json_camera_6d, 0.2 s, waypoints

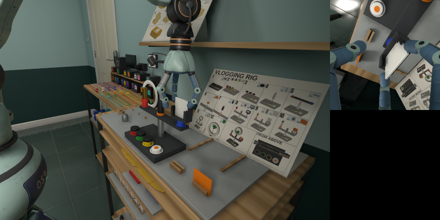R 36 -25 539, -4 94 34, 81 -17 56, 65, tips 0 -40 147, 35 20 146, -35 20 146. Base. Camera 1195, 1 -94 -35
{"arm": {"position": [0.036, -0.025, 0.539], "rotation": [-0.580, -0.295, 0.759, 0.813, -0.165, 0.558], "gripper": 0.065, "thumb": [0.000, -0.040, 0.147], "index": [0.035, 0.020, 0.146], "middle": [-0.035, 0.020, 0.146]}, "base": [0.000, 0.000, 0.000]}

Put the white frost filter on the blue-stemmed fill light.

{"arm": {"position": [0.036, -0.024, 0.539], "rotation": [-0.580, -0.295, 0.759, 0.813, -0.165, 0.558], "gripper": 0.052, "thumb": [0.000, -0.044, 0.147], "index": [0.026, 0.021, 0.144], "middle": [-0.025, 0.021, 0.145]}, "base": [0.000, 0.000, 0.000]}
